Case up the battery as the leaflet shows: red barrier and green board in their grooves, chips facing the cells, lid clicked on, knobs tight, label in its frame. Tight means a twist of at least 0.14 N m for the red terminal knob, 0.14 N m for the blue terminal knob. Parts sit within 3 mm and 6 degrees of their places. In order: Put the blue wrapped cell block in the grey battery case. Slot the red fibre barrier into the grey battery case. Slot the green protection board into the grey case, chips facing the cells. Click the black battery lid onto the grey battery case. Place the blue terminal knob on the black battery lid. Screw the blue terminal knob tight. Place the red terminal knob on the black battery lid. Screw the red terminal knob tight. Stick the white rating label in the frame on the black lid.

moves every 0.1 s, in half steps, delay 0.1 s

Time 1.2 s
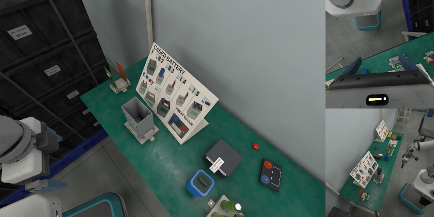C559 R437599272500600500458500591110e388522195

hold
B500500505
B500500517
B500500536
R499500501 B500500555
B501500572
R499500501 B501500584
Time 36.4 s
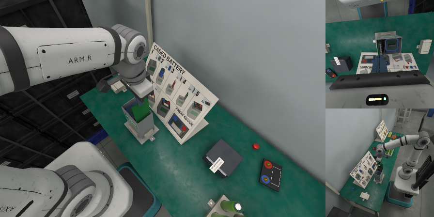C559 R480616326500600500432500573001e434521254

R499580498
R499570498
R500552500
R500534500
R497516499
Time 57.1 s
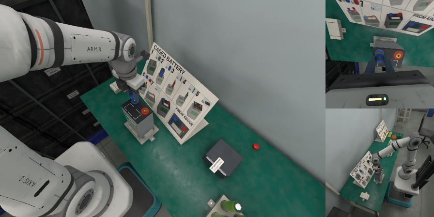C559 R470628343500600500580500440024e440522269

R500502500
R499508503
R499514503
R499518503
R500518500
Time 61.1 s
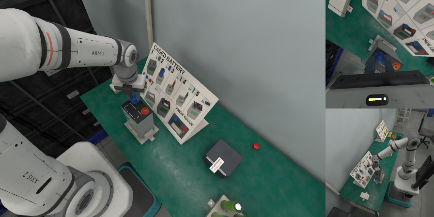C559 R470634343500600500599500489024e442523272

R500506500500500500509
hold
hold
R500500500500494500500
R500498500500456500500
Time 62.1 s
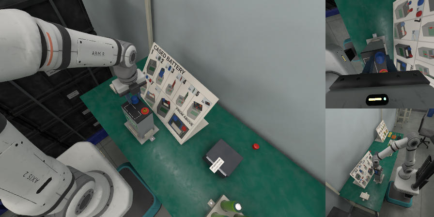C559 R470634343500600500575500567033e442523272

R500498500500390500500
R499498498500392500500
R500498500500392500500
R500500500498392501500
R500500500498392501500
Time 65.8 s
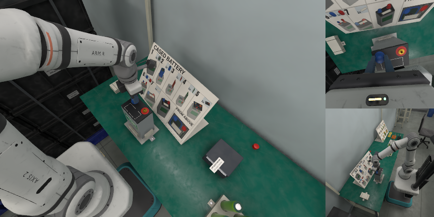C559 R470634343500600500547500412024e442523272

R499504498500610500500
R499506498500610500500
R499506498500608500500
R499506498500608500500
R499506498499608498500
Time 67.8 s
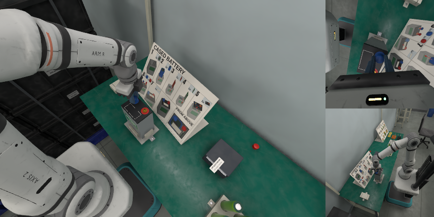C559 R470634343500600500546500589024e442523272

R499506498500610500500
R499506498500610500500
R499506498500608500500
R499506498500600500500
R500506500500564500500
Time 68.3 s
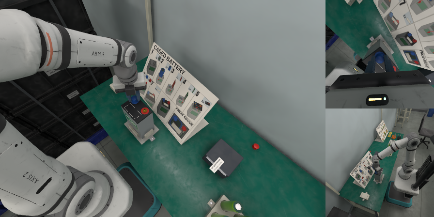C559 R470634343500600500600500507024e442523272

hold
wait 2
R500506500500500500514
R500506500500500500509
hold
hold
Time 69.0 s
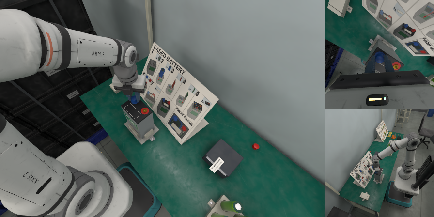C559 R470634343500600500599500488024e442523272

hold
hold
R499498498500474500500
R500498500500432500500
R500498500500402500500
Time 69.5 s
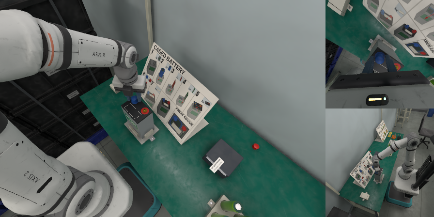C559 R470635343500600500600500496033e442523272

R500498500500392500500
R500496500500392500500
R500496500500392500500
R500498500500392500500
R500500500500392500500
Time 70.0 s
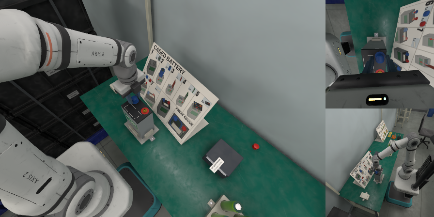C559 R470634343500600500559500581033e441523272

R500500500500390500500
R500500500500390500500
R500500500498392501500
R500500500498392501500
R500500500500392500500
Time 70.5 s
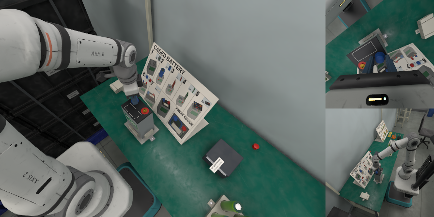C559 R470634343500600500461500592033e442523272

R499500498500392500500
R499500498500392500500
R500500500500392500500
R500500500500392500500
R500500500500390500500
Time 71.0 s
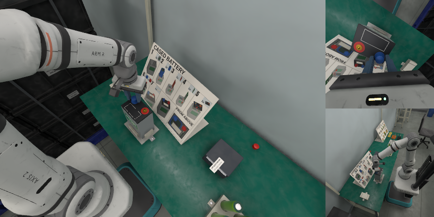C559 R470634343500600500401500515033e441523272

R500500500500390500500
R500500500500392500500
R500500500500392500500
R500500500500392500500
R500500500500392500500
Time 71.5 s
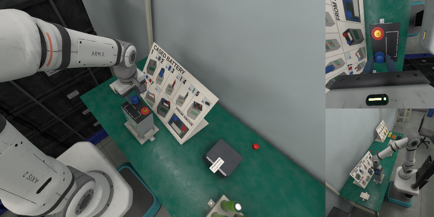C559 R469634343500600500437500423033e442523272

R500498500500392500500
R500498500500392500500
R500500500500392500500
R500500500500390500500
R500500500500390500500
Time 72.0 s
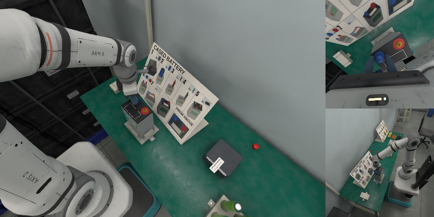C559 R470634343500600500533500406033e442523272

R500500500500416500500
R500500500500460500500
hold
hold
R500500500500500500467
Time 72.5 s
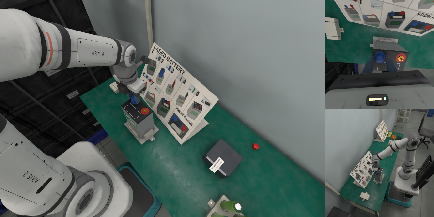C559 R470634343500600500580500440033e442523272

hold
hold
hold
hold
hold
R500500500500508500500
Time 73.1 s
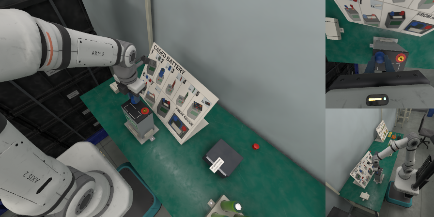C559 R470634343500600500580500441025e442523272

R500500500500546500500
R500502500500588500500
R500502500500606500500
R500504500500608500500
R500504500500608500500
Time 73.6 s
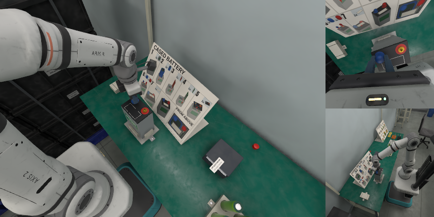C559 R470634343500600500538500407025e442523272

R499506498500608500500
R499506498500608500500
R501506497500610500500
R501506497500610500500
R501506497500608500500
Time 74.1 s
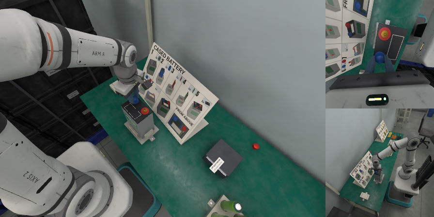C559 R470634343500600500440500420025e442523272

R499506498500608500500
R499506498499608498500
R499506498500608500500
R499506498500610500500
R499506498498610501500
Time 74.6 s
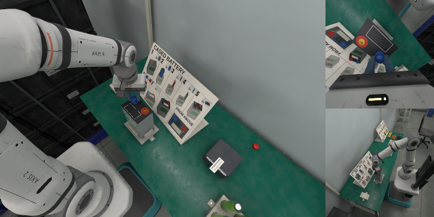C559 R470634343500600500400500509025e442523272

R499506498498608501500
R499506498500608500500
R499506498500608500500
R499506498500610500500
R499506498500610500500
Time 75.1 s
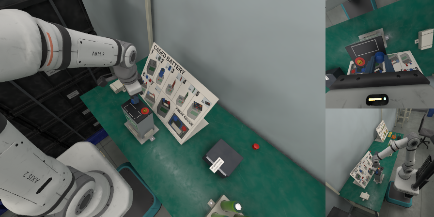C559 R470634343500600500457500590025e442523272

R499506498500608500500
R499506498500608500500
R499506498500608500500
R497506499500608500500
R499506498500610500500
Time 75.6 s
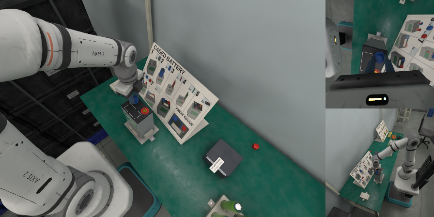C559 R470634343500600500555500584025e442523272

R499506498500610500500
R499506498500608500500
R500506500500600500500
R500506500500564500500
hold
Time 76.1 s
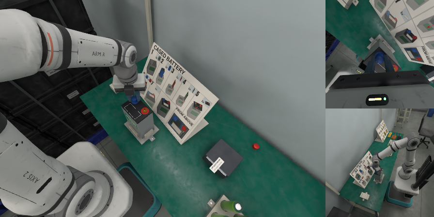C559 R470634343500600500600500498025e442523272

hold
hold
R500504500500500500515
R500504500500500500508
hold
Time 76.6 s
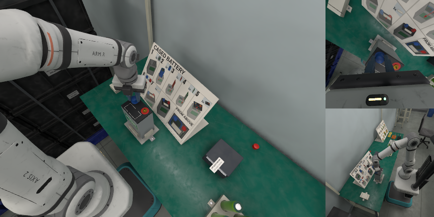C559 R470635343500600500599500488029e442523272

hold
R499500498500474500500
R500498500500430500500
R500498500500402500500
R500498500500394500500
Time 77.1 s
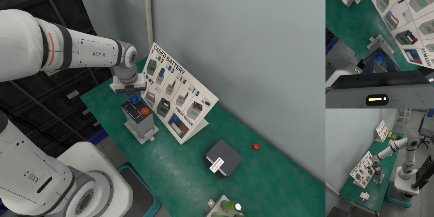C559 R470635343500600500598500522033e442523272

R500498500500392500500
R500496500500390500500
R500498500500390500500
R500500500500392500500
R500500500498392501500
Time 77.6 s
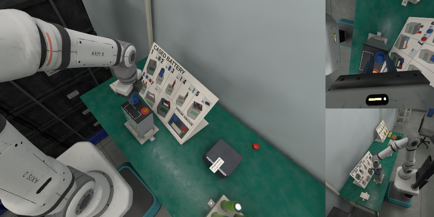C559 R470634343500600500532500595033e441523272

R500500500498392501500
R500500500501392502500
R500500500501392502500
R500500500500392500500
R500500500500392500500
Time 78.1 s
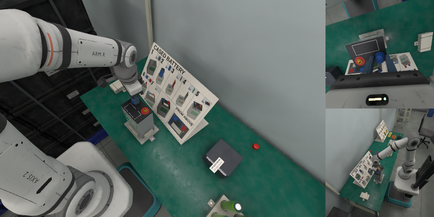C559 R470634343500600500435500576033e442523272

R500500500500390500500
R500500500500390500500
R500500500500392500500
R500500500500392500500
R499498498500392500500
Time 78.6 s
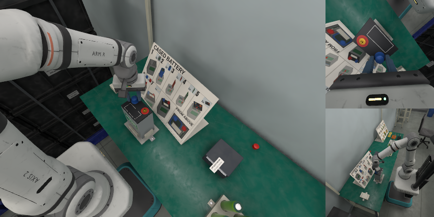C559 R470634343500600500401500484033e442523272

R500498500500392500500
R500500500500392500500
R500500500500392500500
R500500500500392500500
R500500500500390500500
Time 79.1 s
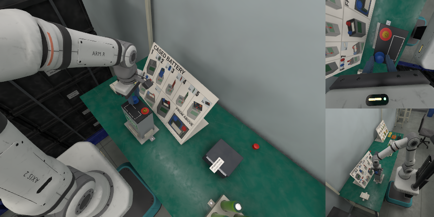C559 R470634343500600500463500407033e442523272

R500500500500390500500
R500500500500392500500
R500500500500392500500
R500500500500392500500
R500500500500416500500
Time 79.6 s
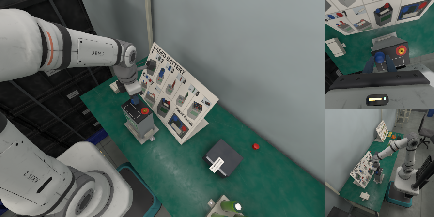C559 R470634343500600499560500420033e442523272

R499498498501460502500
hold
R500500500500500500500
hold
hold
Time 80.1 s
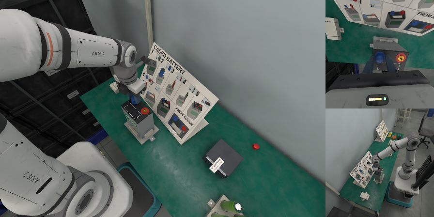C559 R469634343500600500580500440033e442523272

R502500499500500500467
hold
R500500500
hold
hold
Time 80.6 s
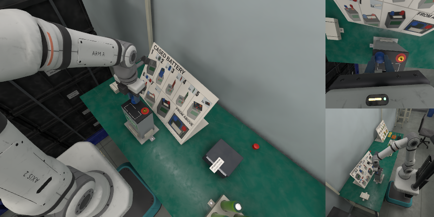C559 R470634343500600500580500440024e442523272

hold
R500500500500524500500
R500500500500568500500
R500502500500598500500
R500504500500608500500
R500504500500610500500
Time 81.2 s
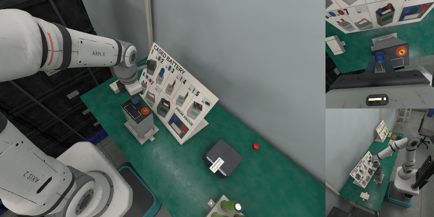C559 R470634343500600500547500412024e442523272

R500506500500608500500
R499506498499608498500
R499506498499608498500
R499506498500608500500
R499506498500610500500
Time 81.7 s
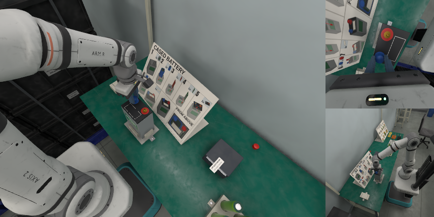C559 R470634343500600500449500414024e442523272

R499506498500610500500
R499506498500608500500
R499506498500608500500
R499506498500608500500
R499506498500608500500
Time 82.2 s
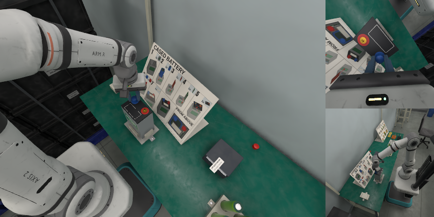C559 R470634343500600500400500499024e442523272

R499506498500610500500
R499506498500610500500
R499506498500608500500
R499506498500608500500
R499506498500608500500
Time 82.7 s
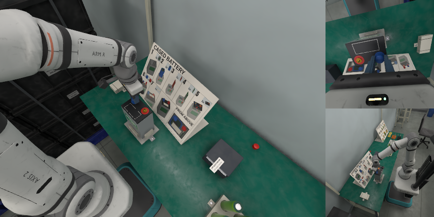C559 R470634343500600500448500585024e442523272

R499506498500608500500
R499506498500608500500
R497506499500610500500
R497506499500610500500
R497506499500608500500
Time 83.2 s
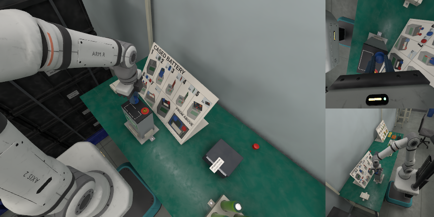C559 R470635343500600500546500589024e442523272

R497506499500608500500
R499506498500608500500
R500506500500608500500
R500506500500584500500
R500506500500542500500
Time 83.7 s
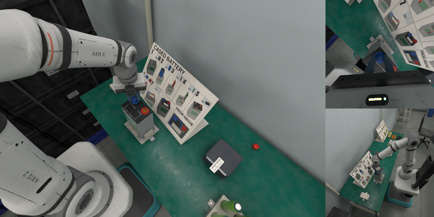C559 R470635343500600500600500507024e442523272

hold
hold
R500506500500498500514
R500506500500498500509
hold
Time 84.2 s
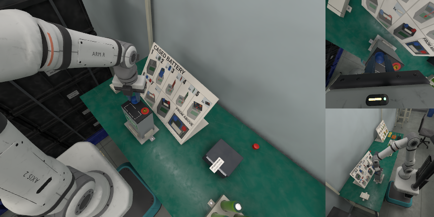C559 R470635343500600500599500488024e442523272

hold
R499498498500492500500
R499498498500458500500
R500498500500422500500
R501498502500406500500
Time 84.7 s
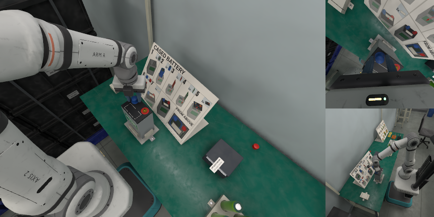C559 R470635343500600500600500502033e442523272

R500496500500402500500
R500496500500400500500
R500498500500400500500
R500500500500402500500
R500500500500402500500
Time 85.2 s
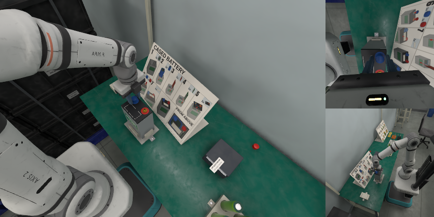C559 R470634343500600500559500581033e442523272

R500500500500402500500
R500500500498402501500
R500500500498402501500
R500500500500402500500
R500500500500402500500
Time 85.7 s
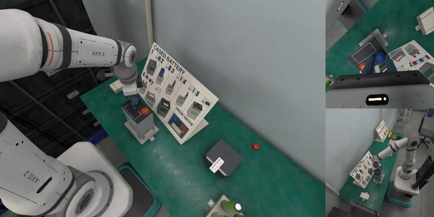C559 R470635343500600500470500596033e442523272

R500500500500408500500
R500500500500442500500
R499498498500480500500
hold
R500500500
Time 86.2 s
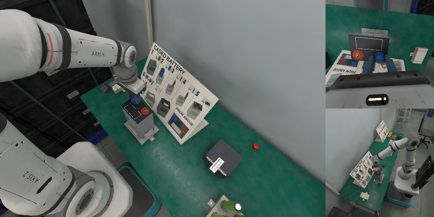C559 R470634343500600500420500560033e442523272

R500500500500500500492
R500500500
R500500500
R500500500500500500492
hold
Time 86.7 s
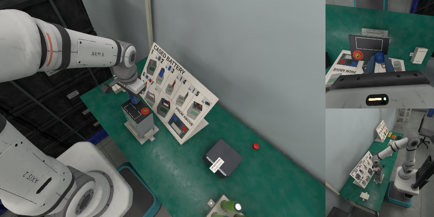C559 R469634343500600500420500560025e442523272

R500500500500500500492
R500500500500508500500
R500502500500542500500
R500502500500580500500
R500504500500596500500
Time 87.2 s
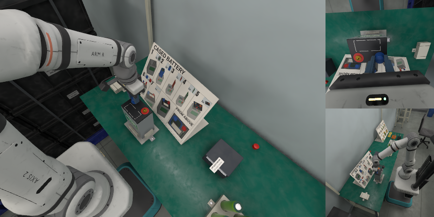C559 R469634343500600500434500576024e442523272

R500504500500600500500
R502506499500600500500
R502506499500600500500
R502506499500602500500
R502506499500602500500
